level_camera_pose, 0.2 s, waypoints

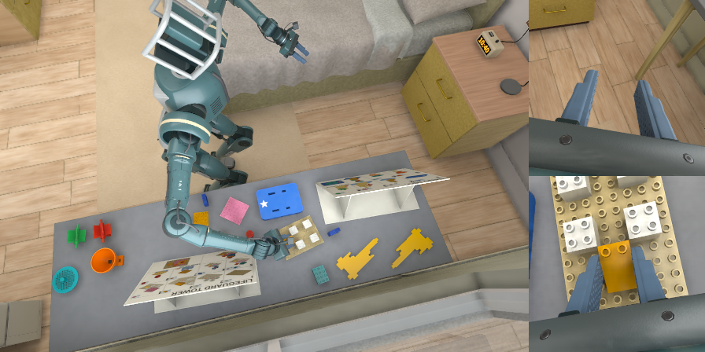R 78 1229 185, 54 81 25, 43 0 -90, 30. L 169 1078 1009, 78 57 -26, -31 -1 -95, 39. Base. Camera 1256, -2 93 36, 100 2 0
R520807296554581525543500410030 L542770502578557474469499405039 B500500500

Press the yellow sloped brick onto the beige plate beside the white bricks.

R519812297550583526543501410017 L543770502578557474469499405039
